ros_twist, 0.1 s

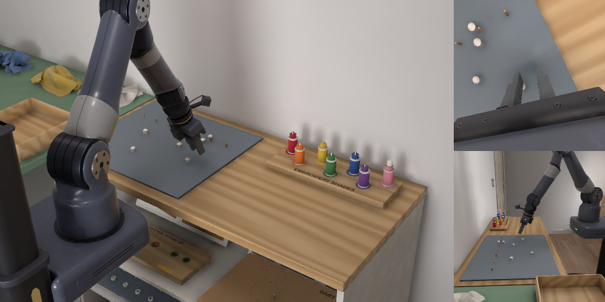R 544 68 64, 36 -8 -93, -22 -98 0, 26. Base. Camera -700 -991 1009, 69 52 -51, 59 -80 -3

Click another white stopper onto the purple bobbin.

twist: {linear: {x: -0.038, y: 0.080, z: -0.040}, angular: {x: 0.07, y: 0.03, z: 0.03}}
gripper: {position: 0.026}
cmd_vel: {linear: {x: 0.000, y: 0.000}, angular: {z: 0.00}}
